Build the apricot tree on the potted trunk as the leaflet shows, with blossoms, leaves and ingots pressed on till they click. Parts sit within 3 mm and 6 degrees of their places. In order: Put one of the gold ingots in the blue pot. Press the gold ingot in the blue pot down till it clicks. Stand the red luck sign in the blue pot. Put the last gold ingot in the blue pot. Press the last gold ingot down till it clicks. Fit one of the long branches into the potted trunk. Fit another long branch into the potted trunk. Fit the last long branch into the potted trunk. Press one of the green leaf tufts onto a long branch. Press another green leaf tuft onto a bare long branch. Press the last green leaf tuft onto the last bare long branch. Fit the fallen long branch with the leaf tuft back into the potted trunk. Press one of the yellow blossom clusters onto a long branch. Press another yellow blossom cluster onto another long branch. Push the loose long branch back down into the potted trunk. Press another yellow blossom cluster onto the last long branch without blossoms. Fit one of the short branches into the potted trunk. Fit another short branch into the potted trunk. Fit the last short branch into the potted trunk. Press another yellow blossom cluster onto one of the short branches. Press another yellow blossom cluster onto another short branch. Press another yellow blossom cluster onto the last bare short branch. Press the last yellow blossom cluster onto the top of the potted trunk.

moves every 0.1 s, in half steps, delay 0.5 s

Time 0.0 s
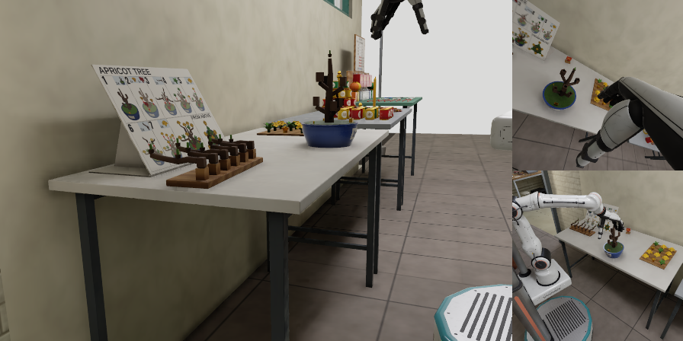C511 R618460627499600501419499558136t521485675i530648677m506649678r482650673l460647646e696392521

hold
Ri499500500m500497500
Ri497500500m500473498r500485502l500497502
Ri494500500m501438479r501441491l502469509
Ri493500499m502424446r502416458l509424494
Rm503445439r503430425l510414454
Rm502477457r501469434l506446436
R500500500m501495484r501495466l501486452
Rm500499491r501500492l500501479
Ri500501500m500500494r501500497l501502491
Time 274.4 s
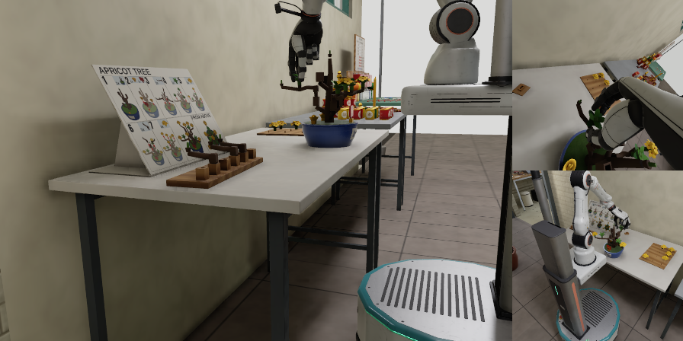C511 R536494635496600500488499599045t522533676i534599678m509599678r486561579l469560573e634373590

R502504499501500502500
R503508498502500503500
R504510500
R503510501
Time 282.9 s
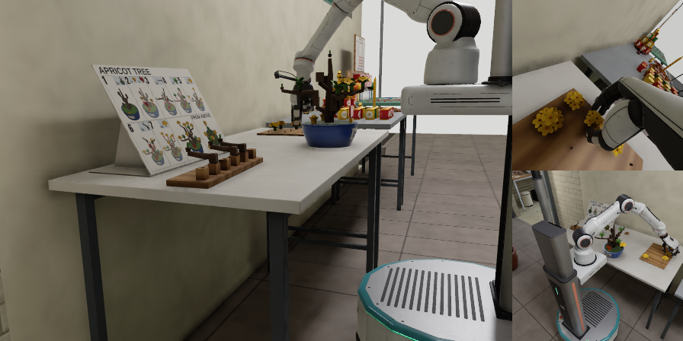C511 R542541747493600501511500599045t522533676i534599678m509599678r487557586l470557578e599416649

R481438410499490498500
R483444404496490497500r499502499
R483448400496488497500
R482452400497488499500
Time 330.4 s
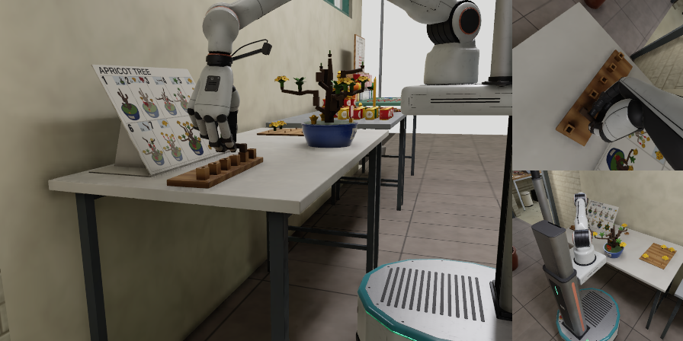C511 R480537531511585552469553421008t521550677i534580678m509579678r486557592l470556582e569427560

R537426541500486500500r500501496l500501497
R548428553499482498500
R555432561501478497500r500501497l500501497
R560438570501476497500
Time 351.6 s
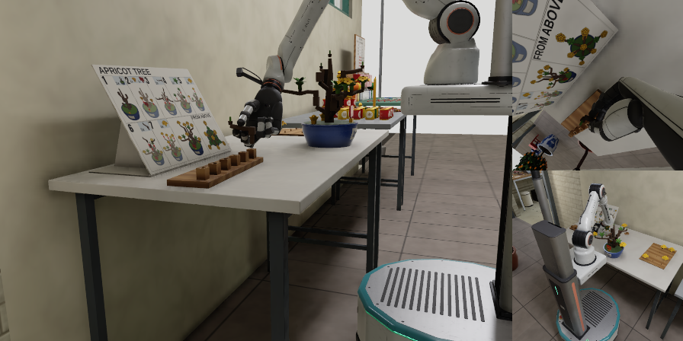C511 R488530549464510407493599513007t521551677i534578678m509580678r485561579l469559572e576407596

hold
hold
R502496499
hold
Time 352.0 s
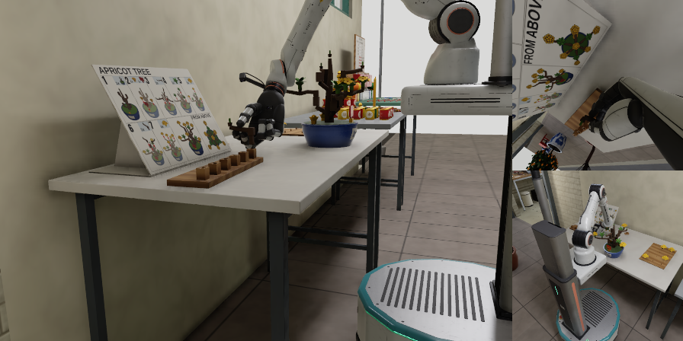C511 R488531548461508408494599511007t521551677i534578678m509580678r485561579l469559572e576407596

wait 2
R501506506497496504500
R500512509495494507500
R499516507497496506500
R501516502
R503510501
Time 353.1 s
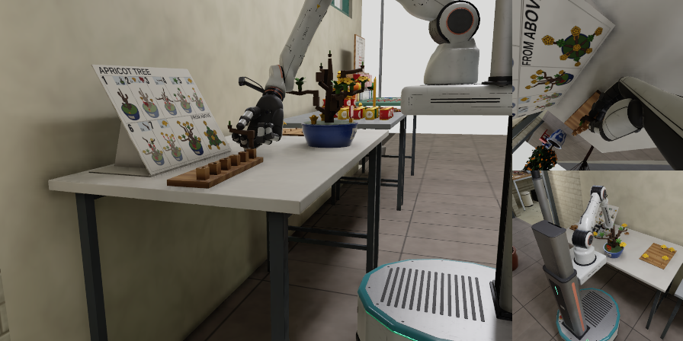C511 R487534549464505407491599509007t521551677i534578678m509580678r485561579l469559572e573411598

R503502501499500498500
R503508501
R501510502499500498500
hold
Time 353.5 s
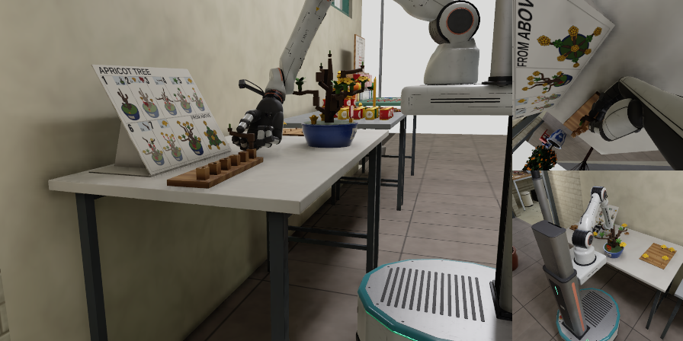C511 R487535549464505407491599509007t521551677i534578678m509580678r485561579l469559572e573412598

hold
hold
Rt501505499i499497499m500497499
Rt500499500i500499500m500499500
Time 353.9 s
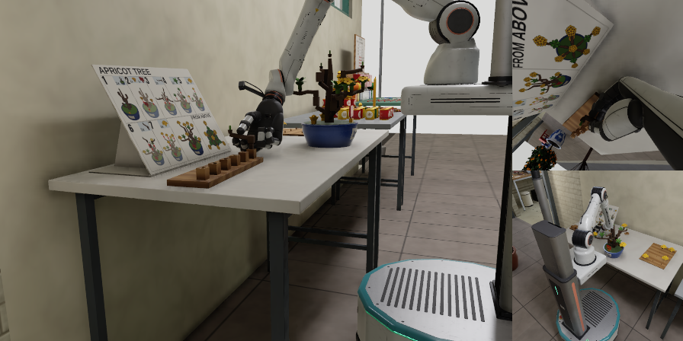C511 R487536549464505407492599508007t521551677i534578678m509580678r485561579l469559572e572413598

Ri500501500m500501500
Rt500499500i500502500m500502500
Rt500499500i500503500m500503500
Rt500497500i500503500m500503500
Rt500495500i500507500m500506500r500500504l501498504
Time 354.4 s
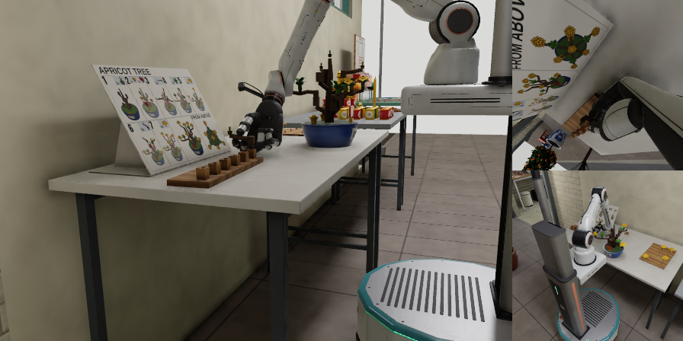C511 R487536549464505407492599508008t521550677i534578678m509580678r485561579l469559572e572413598

Rt501497500r500498505l500498504
Rt501499499m500505500r500497510l501497508
Rm500505500l500499505
Rm500505500r500500505l501500504
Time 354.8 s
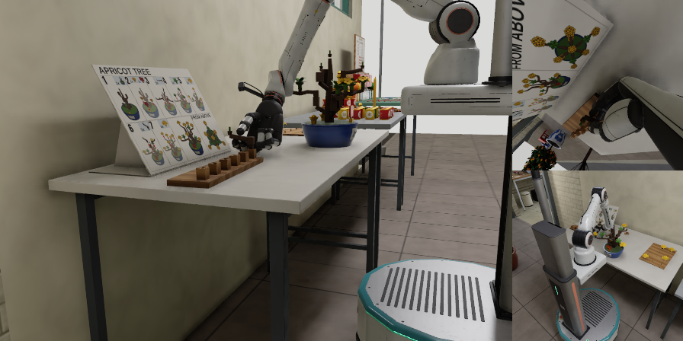C511 R487536549464505407492599508013t521548677i534581678m509583678r485561579l469559572e572413598

Rm500506501r500500503l501500502
Rm500507501r500500503l501500502
Rl500500502
Rm500507502r500499502l500500502
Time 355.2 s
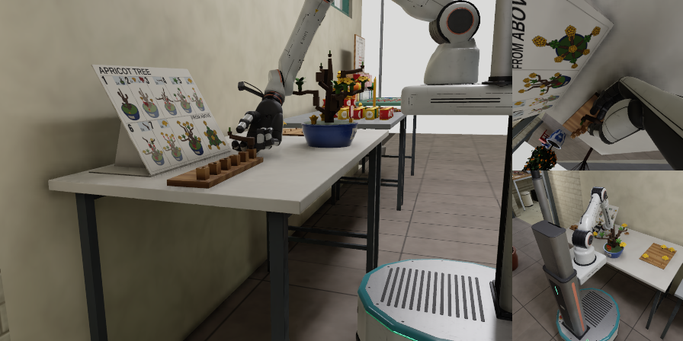C511 R487536549464505407492599508019t521546677i534587678m509585677r485558589l469556580e572413598

Rm500508502
Rl501499501
R506504510l501499501
R509502527m501507502
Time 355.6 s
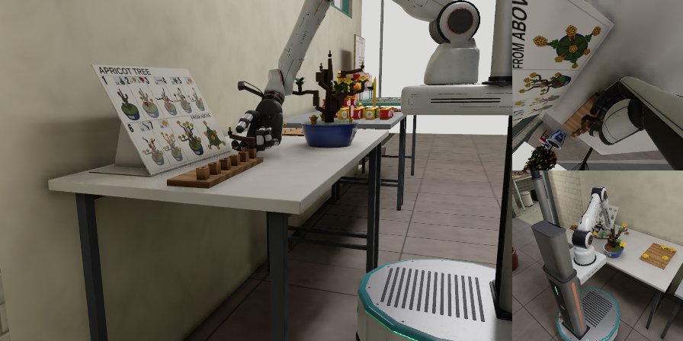C511 R487536549464505407492599509019t521546676i534587678m509585677r486558593l469556583e572413598

R510500538498496501500
R508498535501490502500m501507502
R508494526503482505500
R506488519506472506500m500504500
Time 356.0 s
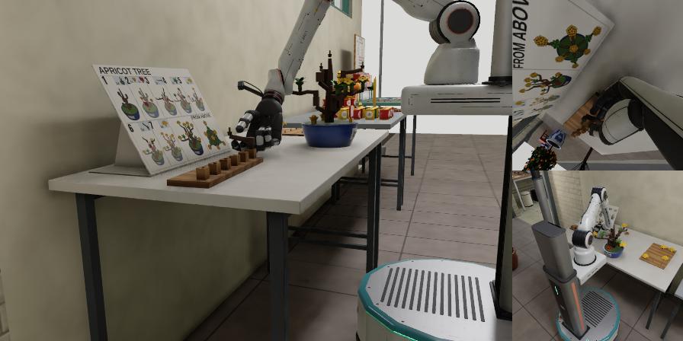C511 R487536549464505407492599509020t521546676i534587678m508587677r486557594l470555584e572413598

R506486515507464508500m500501500
R506482510507462508500m500495499
R506482506508462507500m500494499
R505480504508462507500
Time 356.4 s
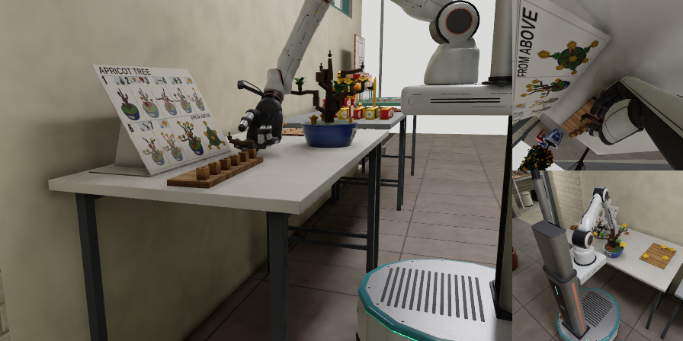C511 R489535556470506405491599509023t522546676i534587678m509592679r486557594l470555585e572413602

R505482502507462508500
R504482500507462508500
R505480497508462509500
R505480497506462510500
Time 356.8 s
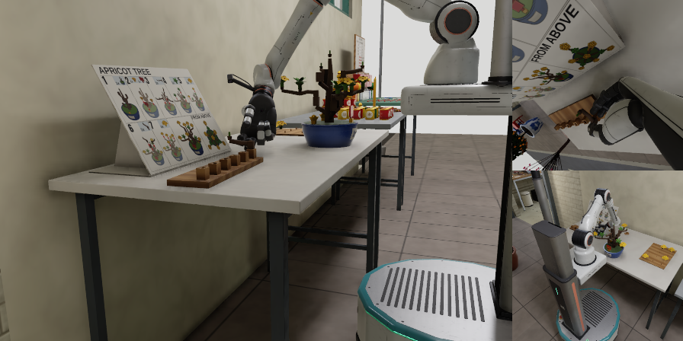C511 R491532558496512401483598512021t522546676i534587678m509590678r486557594l470555585e571416604

R506480494505462509500
R506478494507462508500
R506478494508462509500
R505478493506462510500
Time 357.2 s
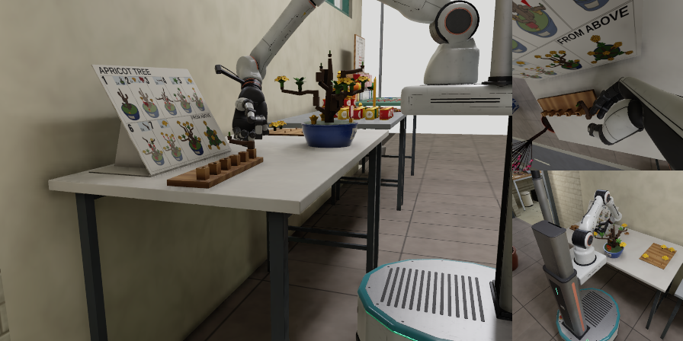C511 R493529558524519405474596512021t522546676i534587678m509588678r486557594l470555585e569419603

R506478490505464509500
R506476490505464509500
R508476489506462510500
R508476489506464510500
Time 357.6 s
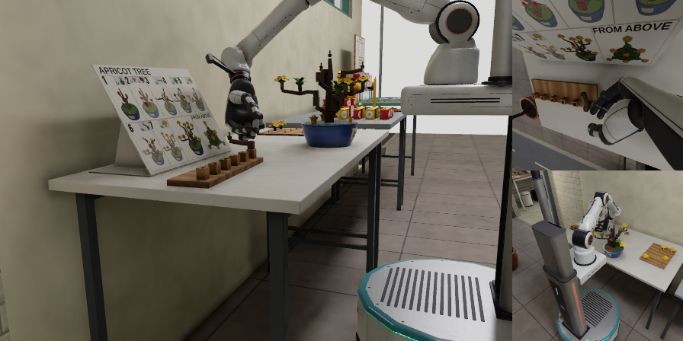C511 R496525558548526416465593509021t522546676i534587678m509588678r486557594l470555585e567422599

R508476486503464510500
R507474484503464510500
R506476483506464510500
R505478481504462511500
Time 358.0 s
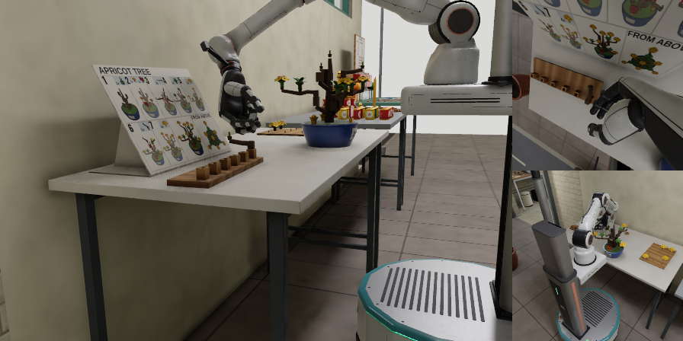C511 R498521556567535434456590503021t522546676i534587678m509588678r486557594l470555585e565425595

R506480478504462511500
R506484478504464511500
R505484476504464511500
R505488476504466511500
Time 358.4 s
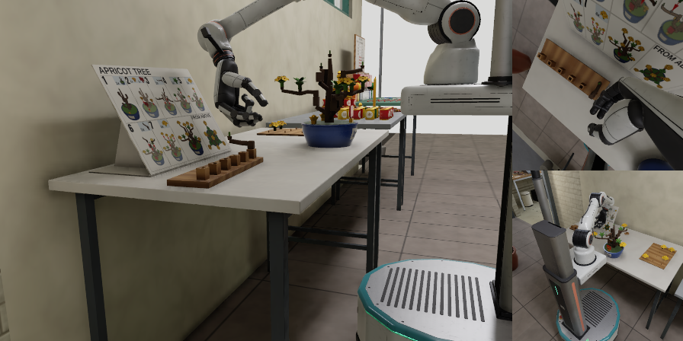C511 R499516554579543456450586494021t522546676i534587678m509588678r486557594l470555585e564426589

R503492477503466514500
R502496478503464514500
R500498479502464512500
R498502480502466512500
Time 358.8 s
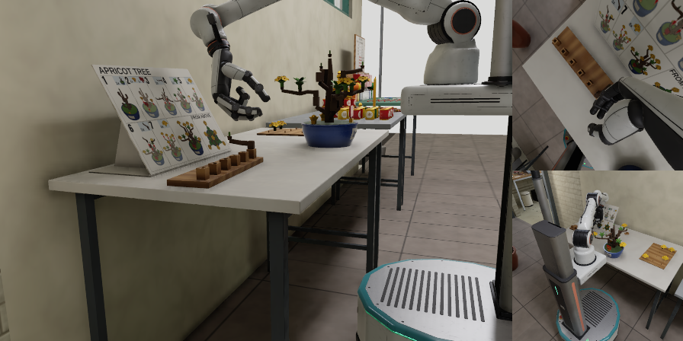C511 R500513550583552481445582482021t522546676i534587678m509588678r486557594l470555585e565426582

R495502482502466515500
R493504483500464516500
R490506483500464516500
R489508485502466515500
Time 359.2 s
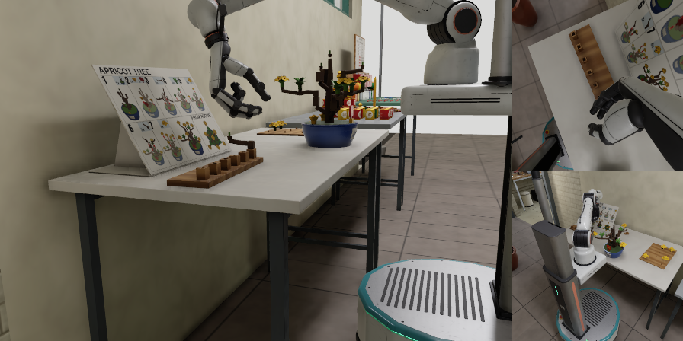C511 R500513547580560505444577469021t522546676i534587678m509588678r486557594l470555585e565426575

R488510486500466516500
R487510489497466515500
R487510489497466515500
R485512490498466517500
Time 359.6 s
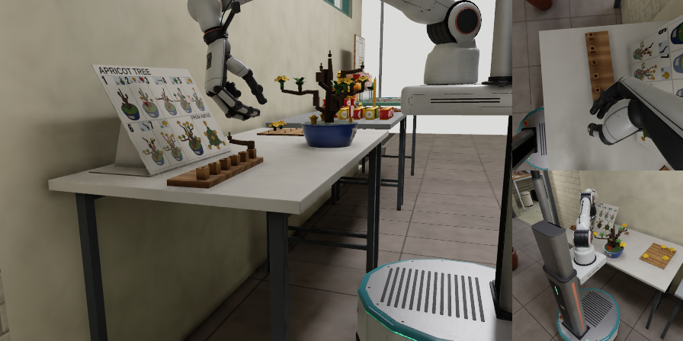C511 R497515543566569529447570453021t522546676i534587678m509588678r486557594l470555585e567425570

R484514493496466518500
R484514493495466516500
R484514493495466516500
R483514494494466517500
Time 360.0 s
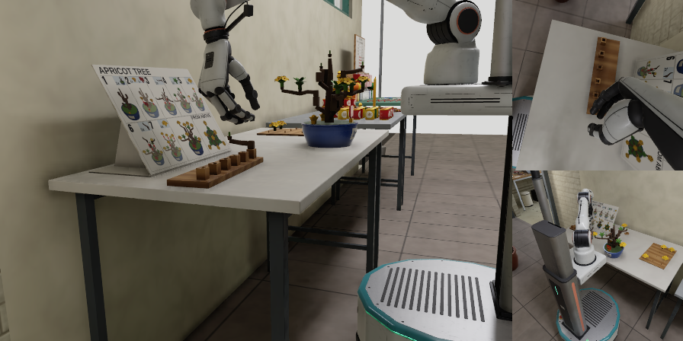C511 R492519541548576544453564439021t522546676i534587678m509588678r486557594l470555585e569423566

R486512496494472515500
R490508499495480512500
R496504500497488506500
R500498500497496504500
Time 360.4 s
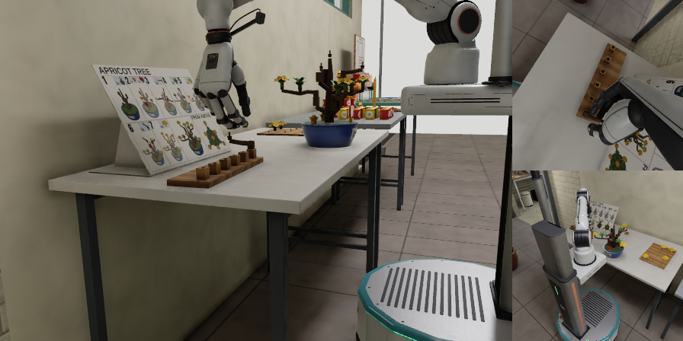C511 R487522540529581551462559428021t522546676i534587678m509588678r486557594l470555585e571420564

hold
hold
hold
R506526510i500501500
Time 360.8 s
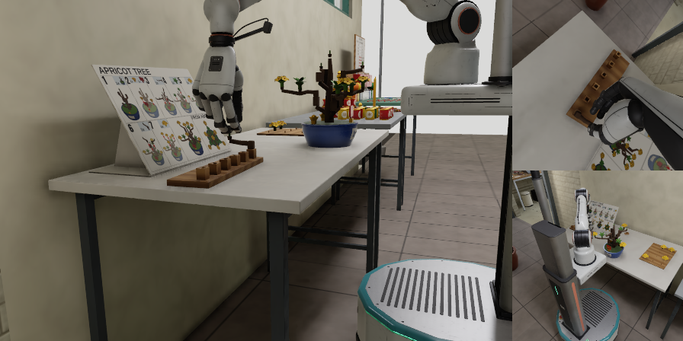C511 R484525539513584552470554421021t522546676i534587678m509588678r486557594l470555585e572418564

R509552520
R512556525499502498500
R509538520
R508524514498500501500
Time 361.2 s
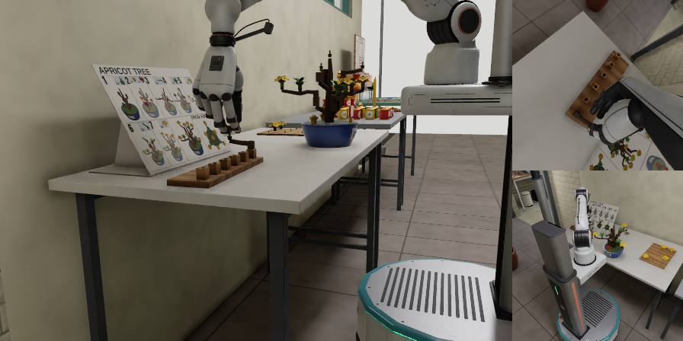C511 R484525539513585552470553421021t522546676i534587678m509588678r486557594l470555585e573417565

R507512508
R503502505
hold
R503498501
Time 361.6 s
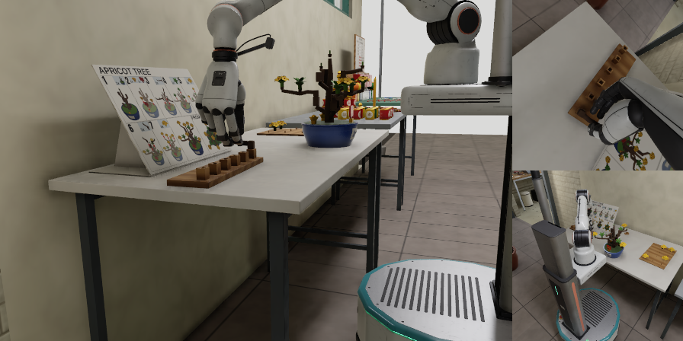C511 R485535544514585551470553421021t522546676i534588678m509588678r486557594l470555585e571419566

hold
Rt500502500i500496500m500497500
Rt500504500i500494500m500494500
Rt500504500i500494500
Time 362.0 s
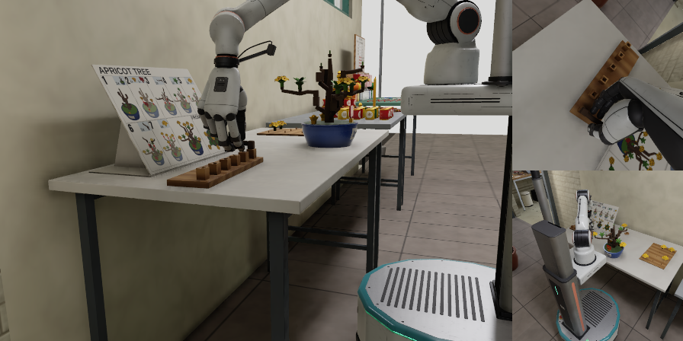C511 R486537545514585551470553421021t522546676i534588678m509588678r486557594l470555585e571419567

Rt500504500i499494500m500494500
Rt500504500i499498500m500494500
Rt500499500m500494500
Rt500502499i500496499m499498499
Rt500508498i499493498m499498498r500501498l500501498
Rt500513496i499492497m499497497r500500496l501500496
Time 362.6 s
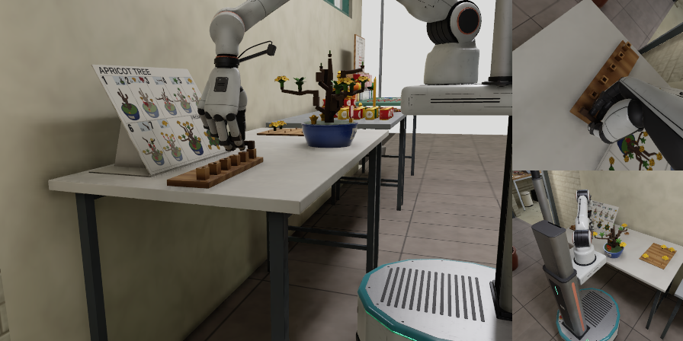C511 R486537545513585551470553421012t522549677i534582679m509582678r486557594l470555585e571419566

Rt501514496m500495497r500500496l501501496
Rr500500496l501501496
Rr500500496l501501496
Rr500501496
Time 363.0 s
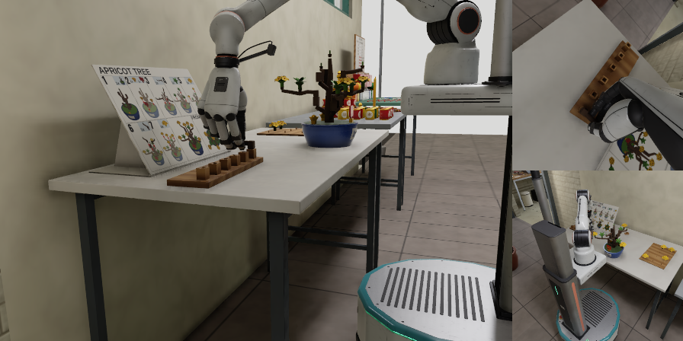C511 R486537544513585551470553421010t522549677i534581679m509579678r486557594l470555584e571419566

Rr500501496l500501497
Rr500501496l500501497
R503494501t501515495i498491497m499493497r500501496l500501497
R503482501t502523492i497487496m499490495r500501497l500501497
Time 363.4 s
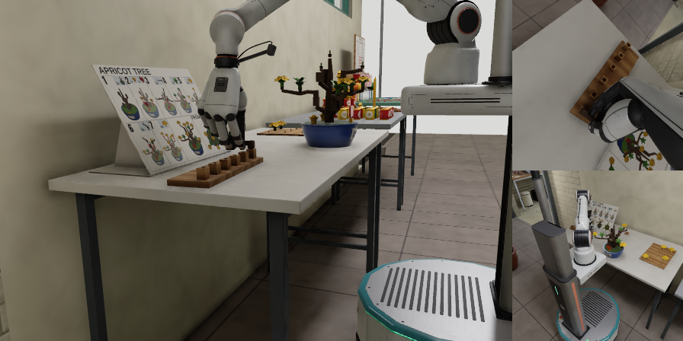C511 R485537545513585551470553421008t521550676i534581678m509579678r486557589l470557579e571419566

R503466501t503524492m499489495r500501497
R504450503i497486495r499502498
R508438507500498500500l500501499
R521426520500492500500
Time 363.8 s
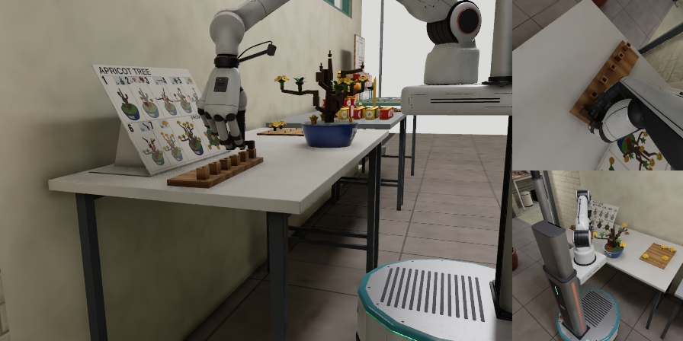C511 R486537545513585551470553421008t521551676i534580678m509579678r486558583l470558575e571419567

R536422535500486500500t503524491r500502499
R548422549500480500500
R555426556502476499500
R560432562502474499500
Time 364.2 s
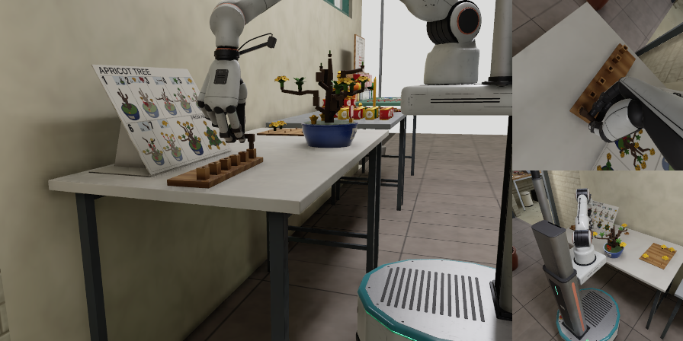C511 R486529545513585551470552420007t521551676i533580679m509579678r486559580l469559573e574414568

R562436566501472497500
R564438569501472497500
R563442568501472497500
R563442570501472497500
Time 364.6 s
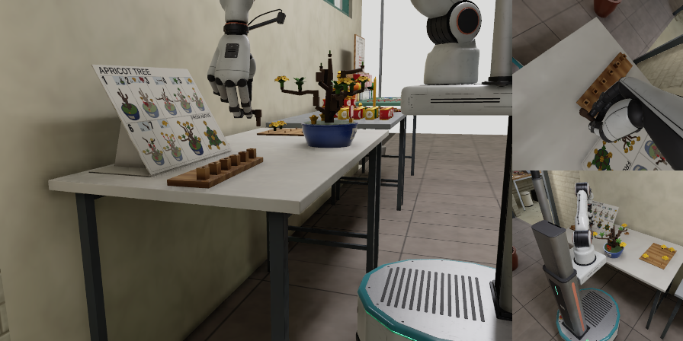C511 R494513553505585552480552417007t521551676i533580678m509579678r486561580l469560572e586398573

R563442570503472496500
R564442572503472498500
R564446572502472499500
R566452576501470497500
